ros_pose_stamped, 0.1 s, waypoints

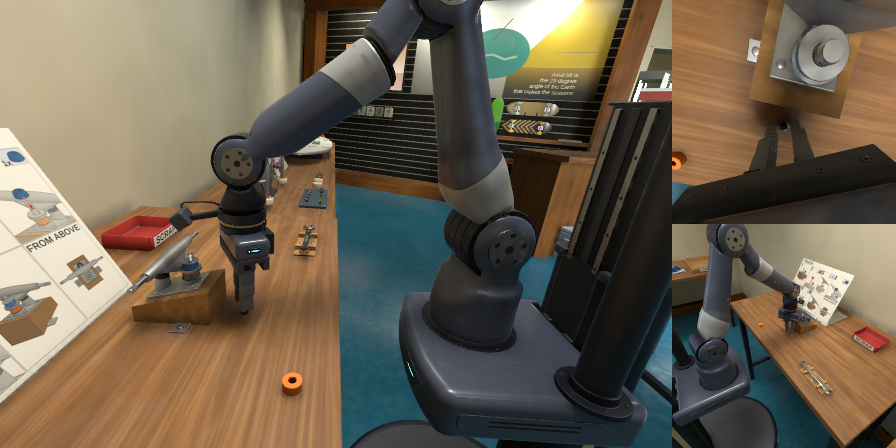R 456 58 27, 1 0 -100, 52 -85 0, 20. Base. Camera 319 515 323, -1 -95 -33, -100 -2 7
pose: {position: {x: 0.4564, y: 0.0580, z: 0.0275}, orientation: {x: -0.963, y: -0.271, z: -0.003, w: 0.000}}
gripper: {position: 0.0202}
base: {forward: 0.0000, left: 0.0000, turn_left: 0.000}

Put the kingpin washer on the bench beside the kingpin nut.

pose: {position: {x: 0.4664, y: 0.0581, z: 0.0975}, orientation: {x: -0.981, y: -0.173, z: -0.082, w: -0.012}}
gripper: {position: 0.0352}
base: {forward: 0.0006, left: 0.0006, turn_left: 0.000}
